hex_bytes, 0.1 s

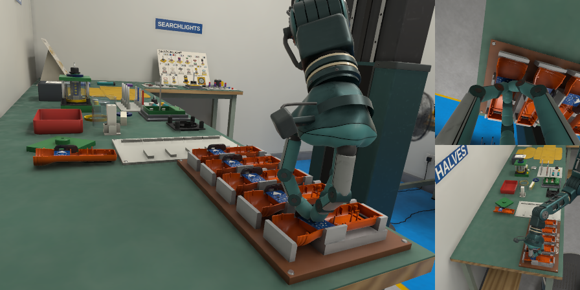R 140 177 359, 0 100 0, -17 0 99, 0, tips 0 -5 150, 8 5 151, -8 4 151. Base. Camera 225, 2 27 96, 100 -8 0

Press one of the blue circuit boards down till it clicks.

800800800800800800FFF800800800800800800800800800800800800
